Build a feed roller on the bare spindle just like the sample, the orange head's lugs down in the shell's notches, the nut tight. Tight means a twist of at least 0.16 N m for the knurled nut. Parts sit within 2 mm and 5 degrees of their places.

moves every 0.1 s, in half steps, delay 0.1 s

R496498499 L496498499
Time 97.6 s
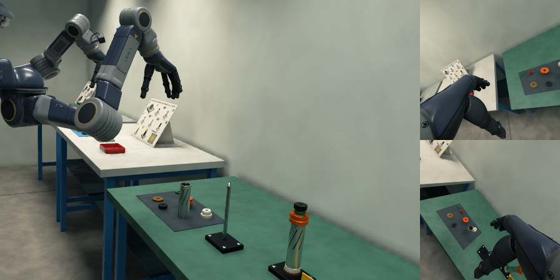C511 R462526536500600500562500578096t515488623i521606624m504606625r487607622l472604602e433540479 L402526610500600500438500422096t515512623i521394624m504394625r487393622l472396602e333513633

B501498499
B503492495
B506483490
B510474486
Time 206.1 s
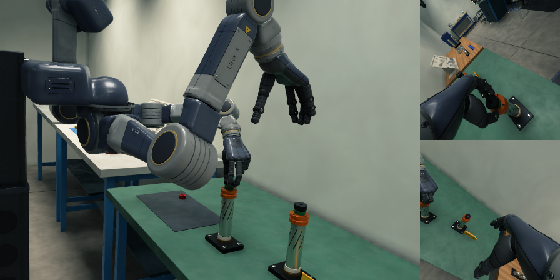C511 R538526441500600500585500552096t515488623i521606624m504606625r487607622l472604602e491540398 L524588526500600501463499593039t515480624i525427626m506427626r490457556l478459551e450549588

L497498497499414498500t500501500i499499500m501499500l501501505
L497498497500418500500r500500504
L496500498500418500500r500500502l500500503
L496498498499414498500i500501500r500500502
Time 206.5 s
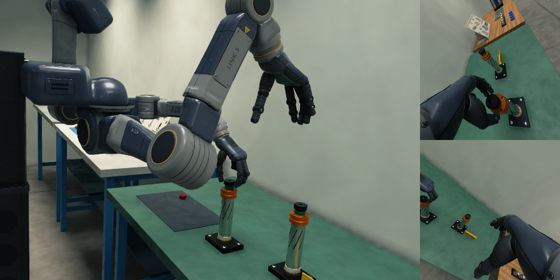C511 R538526441500600500585500552096t515488623i521606624m504606625r487607622l472604602e491540398 L524588526499600501414499551046t515483624i523423625m506423625r490459563l479461557e446541594

L497498500499412498500l500500502
L497498500500406500500r500500502
L498498501500400500500r500501501e545476426
L498498501500398500500
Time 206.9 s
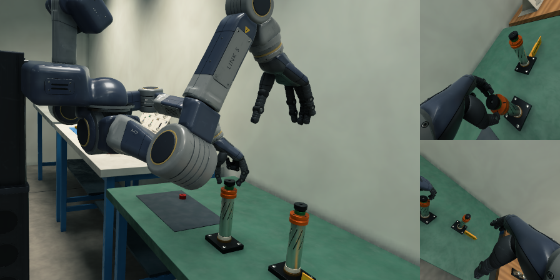C511 R538526441500600500585500552096t515488623i521606624m504606625r487607622l472604602e491540398 L524588526499600500401500488045t515483624i523423625m507423625r490459565l478461559e450534587

L497498500500398500500e543494409
L497500500501398502500
L497500500501398502500
L494502500501400502500e525516395
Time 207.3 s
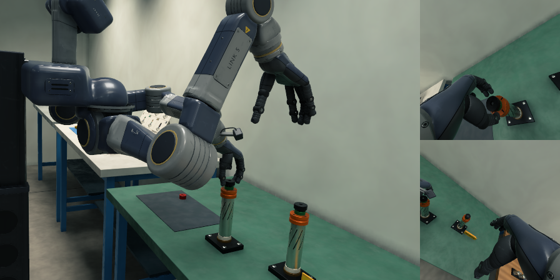C511 R538526441500600500585500552096t515488623i521606624m504606625r487607622l472604602e491540398 L524587526500600500436500423045t515483624i523423625m507423625r490460566l478461559e459532569

L493500501501404502500
L494498500501436502500
L493500498501474502500
hold
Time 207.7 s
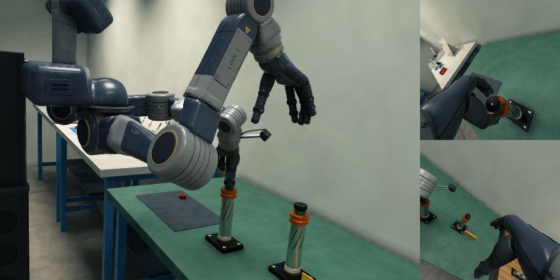C511 R538526440500600500585500552096t515488623i521606624m504606625r487607622l472604602e491540398 L524587526499600500495500400045t515483624i523423625m507423625r490460566l478461559e463536549

Lt500498500i500503500m500502500
Lt500495500i500505500m500505500
Li500505500
Lt500496500i500505500m500505500
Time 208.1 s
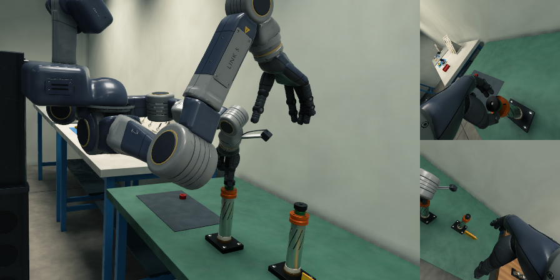C511 R538526441500600500585500552096t515488623i521606624m504606625r487607622l472604602e491540398 L524587526499600501498501400041t515481624i523426625m507425625r490460566l478461559e463536548

Lt500501500i500505500m500505500
Li500505500m500505500
Li500505500m500505500
Li500505500m500505500
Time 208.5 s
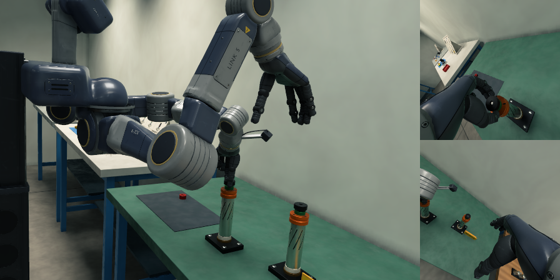C511 R538526441500600500585500552096t515488623i521606624m504606625r487607622l472604602e491540398 L524588526499600501498501400034t515480624i524432626m507432625r490460566l478461559e463536548

Lt500497500i500502500m500501500
Lt501486498i499506498m499505498r500500499l501500499
L496500498499504498500t502476495i499510497m499509496r500500497l501500497
L497500500499532498500t502473492i498514495m499513494
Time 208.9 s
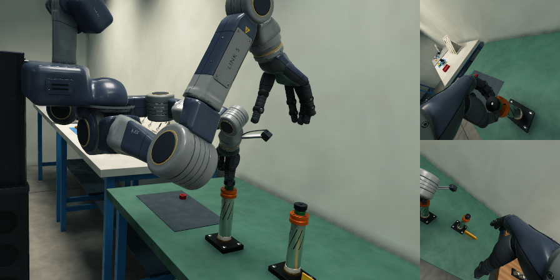C511 R538526441500600500585500552096t515488623i521606624m504606625r487607622l472604602e491540398 L524588526499600501497501400030t515479624i524434626m506434625r490460565l479461559e463536548

L498498501498568501500r500500497l501500497e490482570
L497498503498590501500t502474492i498516495m500515494r500500497l501500498
L496498501500594500500l500500498
L496498501500594500500t501473492m500514495r500500497l500500498e470488590
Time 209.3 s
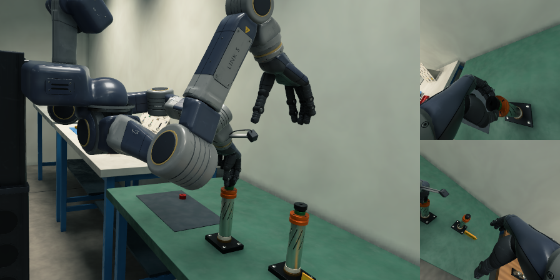C511 R538526441500600500585500552096t515488623i521606624m504606625r487607622l472604602e491540398 L524588526499600500448500414028t516478624i524435625m506435625r490460561l479461555e461533561

L496498501498594501500
L494500500498594501500r500499497l500499498e460502585
L494500500497596500500
L493500501497596500500e458522571
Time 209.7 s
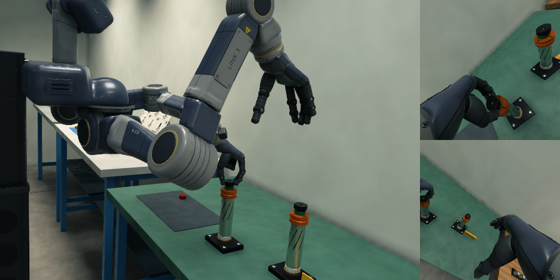C511 R538526441500600500585500552096t515488623i521606624m504606625r487607622l472604602e491540398 L524588526499600501405500469028t516477624i525435626m507434625r490460558l479460553e454532580

L493500501498594501500r500499499l500499499
L493500501498590501500
L493500504498586501500
L493500504498584501500r499499499l500499499
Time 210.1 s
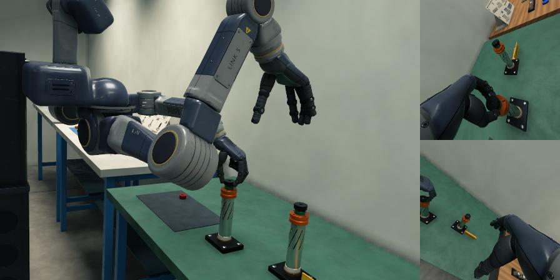C511 R538526441500600500585500552096t515488623i521606624m504606625r487607622l472604602e491540398 L524588526500600501407499536028t515476624i525434626m507434626r490459557l478459552e447538593

L493500504498582501500e505544493
L493500504498578501500e514534480
L491500502498566501500t499475492i497519494r500499499e519524473
L490500501500556503500e524516466
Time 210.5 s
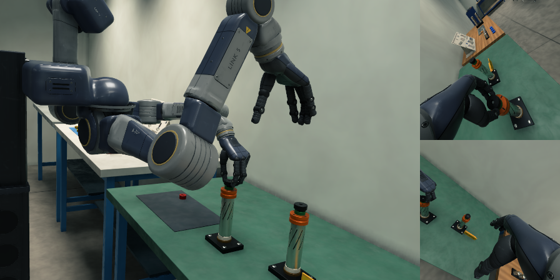C511 R538526441500600500585500552096t515488623i521606624m504606625r487607622l472604602e491540398 L525587526501600500442500582027t518476624i524432626m507435625r490458556l478458551e447547592

L489500502500552503500e527508464
L489500502500552503500t496476492
L489500502500552503500
L486500502500546503500
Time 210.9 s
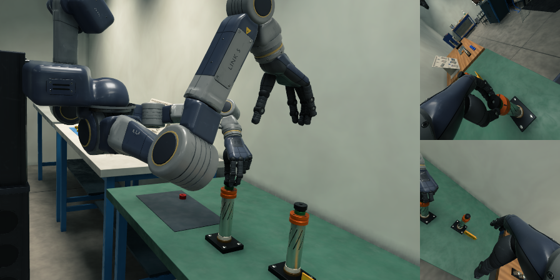C511 R539526440500600500585500552096t515488623i521606624m504606625r487607622l472604602e490540398 L525587526501600500476500597027t520476624i524431626m506437625r490457556l478458551e452549586

L487500503501528502500t493476493i497521493m500511495
hold
Lt490476492
hold
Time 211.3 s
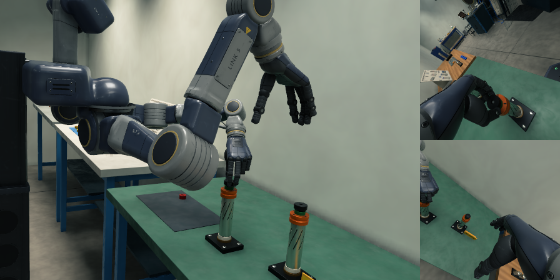C511 R538526440500600500585500552096t515488623i521606624m504606625r487607622l472604602e491540398 L525587526501600500491500600026t521475624i523432626m505437625r490457556l478458551e455548580

L488500505501510504500t489476492
L488500505501532504500
L488500505500546503500t487477492
L486500505500532503500
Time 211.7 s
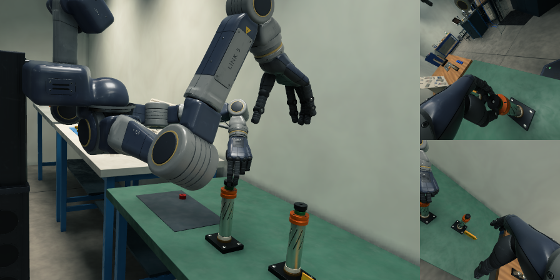C511 R538526440500600500585500552096t515488623i521606624m504606625r487607622l472604602e491540398 L526587525501600500504500600025t514474624i523431626m505438625r490457556l478458551e457548577

Lt501481494i498522492m501508496
Lt508484496m500506497
Lt513485496i499516495m500506497
L482498510t513486496i499515495m500505497
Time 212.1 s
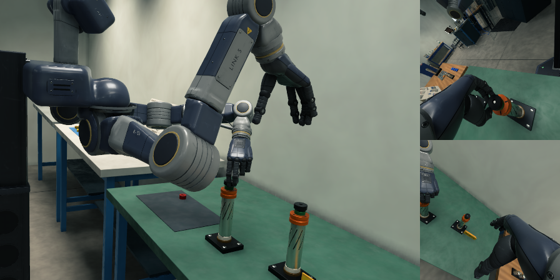C511 R539526440500600500586500552096t515488623i521606624m504606625r487607622l472604602e491540398 L526588525501600499513501599014t503466621i523434626m506442623r490457556l478458551e459546572

L485498508t511495500i499507498m500498500r500501502l500501501
L488498505503502503500t508510503i500495500m500486502r500502506l501502505
L491498505t510519504i500488500m500483502r500502509
L490498506503496503500t511520503i500488499m500481501
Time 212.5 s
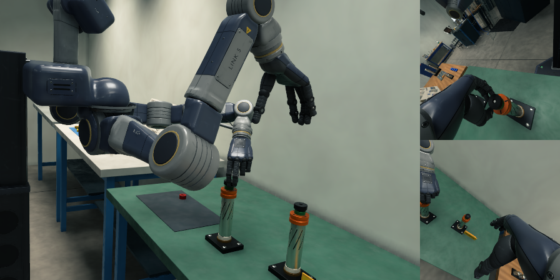C511 R538526441500600500585500552096t515488623i521606624m504606625r487607622l472604602e491540398 L526587525501600500514500599025t507471623i524430626m506433625r490459560l478460554e459546571

L488500505501482502500t507513501i500491499m500490500r500500504l500500502
L490504504500466500500t502504500i500497500m500496500r500500502e478514554
L491502502498448501500t499500500i500501500l500500502e468510567
L493498501498436501500
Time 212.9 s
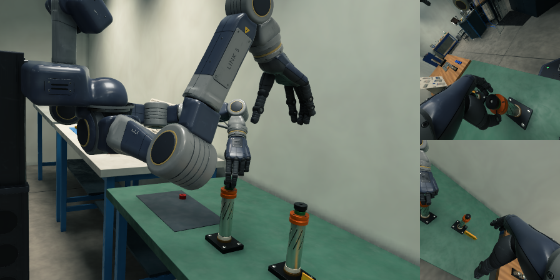C511 R538526441500600500585500552096t515488623i521606624m504606625r487607622l472604602e491540398 L524588526500600501496499600052t516487625i524419625m506420625r490460565l478460557e457547577

L494498500499432498500i500501500
L494498500499440498500l500500501
L496498501500466500500
Ll500501501
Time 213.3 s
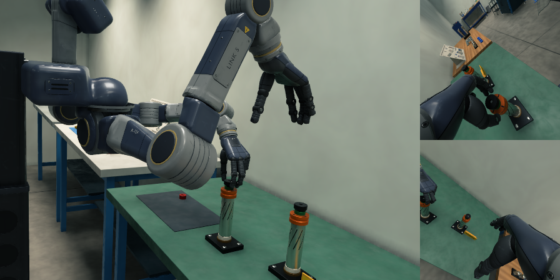C511 R538525441500600500585500552096t515488623i521606624m504606625r487607622l472604602e491540398 L524588526500600500453500588051t515486625i524421625m506420625r490460566l478460558e449549589

hold
L497500500l501501501
hold
hold
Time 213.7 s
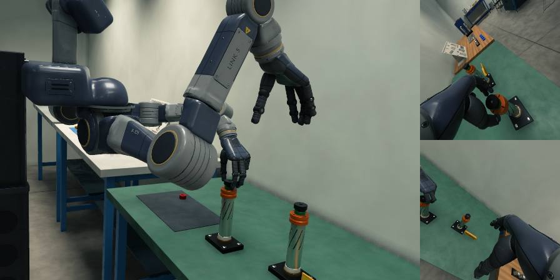C511 R538526441500600500585500552096t515488623i521606624m504606625r487607622l472604602e491540398 L524588526499600501452499587051t515486625i524421625m506420625r490460566l479461559e449548590

hold
hold
Lt500498500i500502500m500502500
Lt500495500i500505500m500505500
Li500505500m500505500
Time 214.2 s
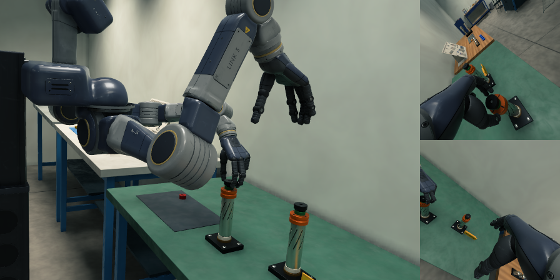C511 R538526441500600500585500552096t515488623i521606624m504606625r487607622l472604602e491540398 L524588526499600501452499588049t515485625i524422625m506421625r490460566l479461560e449548590

L497498500t500495500i500505500m500505500
Lt500495500i500505500m500505500
L497498500500502500500t500495500i500505500m500505500
L497500500499520498500t500495500i500505500m500505500
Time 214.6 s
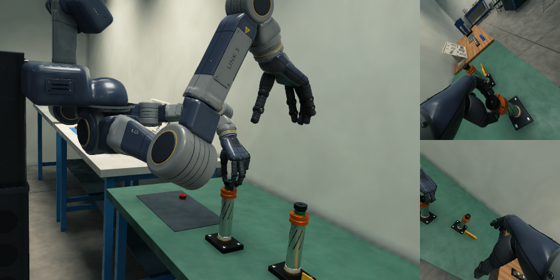C511 R538526441500600500585500552096t515488623i521606624m504606625r487607622l472604602e491540398 L524588526499600501452499588036t515479625i524428625m506428625r490460566l479461560e449548590

L496500501499538498500t500495500i500500499m500505500
L496498501500546500500t500495500i500499500m501500500e525494465
L496498501500544500500t500494499i500504500m500503499
L494498500500528500500t501485496i499510499m500508497r500500498l500500498
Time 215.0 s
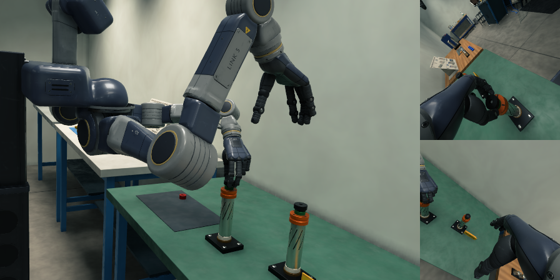C511 R538526441500600500585500552096t515488623i521606624m504606625r487607622l472604602e491540398 L524588526500600500477500597031t516475625i524428625m506430626r490460566l479461560e452549585

Lt501477492i498514497m500514495r500500497
L494498500500502500500t500479493i499511497m500512495l501500497
Lt500477492i499512496m500513495r500500497
L496498501500506500500t500474491i499513496m500514494r500500497l501499497
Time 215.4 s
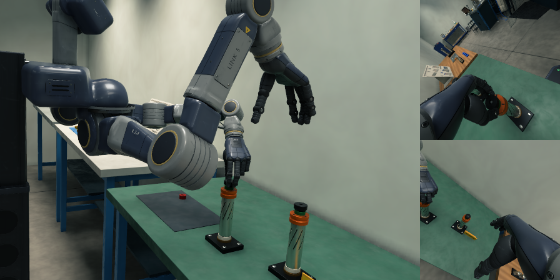C511 R538526441500600500585500552096t515488623i521606624m504606625r487607622l472604602e491540398 L524588526500600500485500599028t516474624i524431626m506431625r490460563l479461557e454548582

L496498501501532502500m500514495r500500497
L496498501501554502500r500500497l500500498
L494498500500542500500t498475491r500499497l500500498
hold
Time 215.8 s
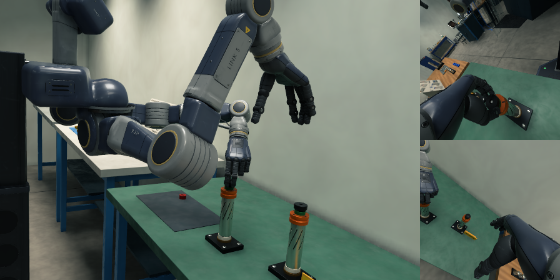C511 R538526440500600500585500552096t515488623i521606624m504606625r487607622l472604602e491540398 L525588526499600500510500600027t521474624i524430625m505433625r490460560l479460554e458547575

L491496502t494474491m501510496r500499498l500499498
hold
L493498501500504500500t493475491r500499498
L492498499500514500500
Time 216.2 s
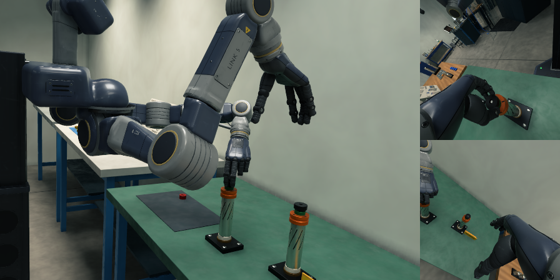C511 R538526441500600500585500552096t515488623i521606624m504606625r487607622l472604602e491540398 L524588526500600500513500599027t519473624i525430625m505432625r490459557l479459552e459546572

L490498501500524500500m501512495r499499499l500499499
L490498501500520500500
hold
hold
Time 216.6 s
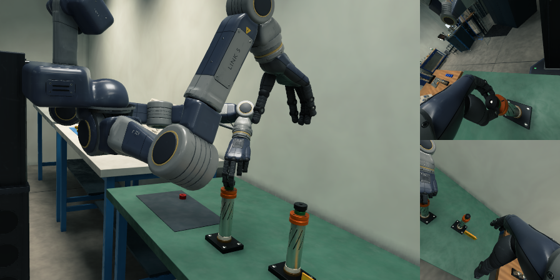C511 R538526440500600500585500552096t515488623i521606624m504606625r487607622l472604602e491540398 L524588526500600500524500597027t518473624i524431625m505433625r490458556l478459551e460545568

Lt493475492r500499499
Lt496481494i498510498m501509497r500499500
L493496501t498494498i499503499m500503499
Lt500501500i500499500m500499500r500501500
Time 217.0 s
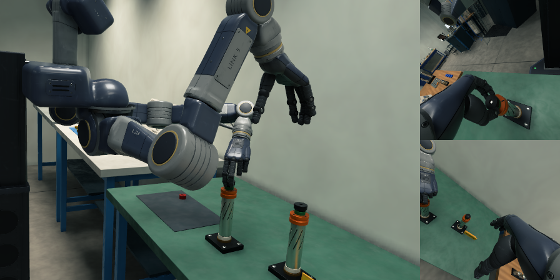C511 R538526441500600500585500552096t515488623i521606624m504606625r487607622l472604602e491540398 L524588526500600500524500597027t518474624i524431625m505432625r490457556l478458551e460545567

Lt500502500i501498500m500498500
L496498501502496499500t500502500i501497500m500497500
L497500503503474500500t500503500i500496500m500496500e486502536
L496500501500448500500t498509500i499493500m501491500r500502503l500501504
